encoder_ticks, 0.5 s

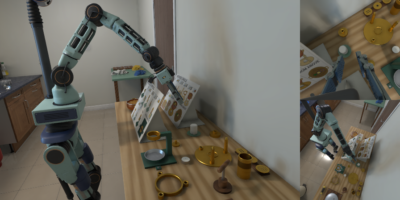R joints -13 32 -34 106 44 21 -32, 628 -154 234, 48 -15 -86, -30 -95 0, 36. Torso joints 437. Base. Camera 290 -1101 565, 17 93 -31, 98 -20 -6
1900,2415,1662,3249,2550,2285,1680,36,437,0,0,2048

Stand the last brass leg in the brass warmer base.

1654,2362,1551,3290,2444,2311,1854,36,437,0,0,2048
